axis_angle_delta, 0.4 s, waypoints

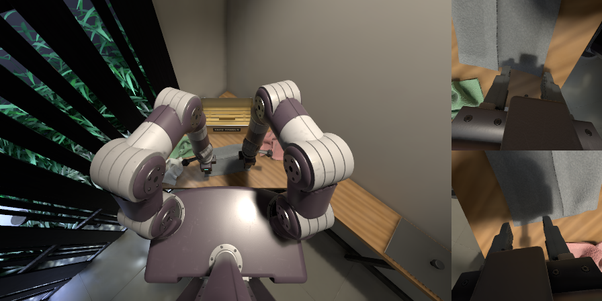R 345 -104 868, 6 1 -100, 99 10 6, 49. L 317 92 867, 6 0 -100, -99 -10 -6, 49. Base. Head 0 63. Camera 6 0 1662, 45 0 -89, 0 -100 0

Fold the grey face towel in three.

right position: -2.8 -0.3 -2.3; rotation: -0.03 1.00 0.00 2.8
left position: -2.3 -0.2 -2.3; rotation: -0.14 0.99 0.00 2.9
base: 0.0 0.0 0.0
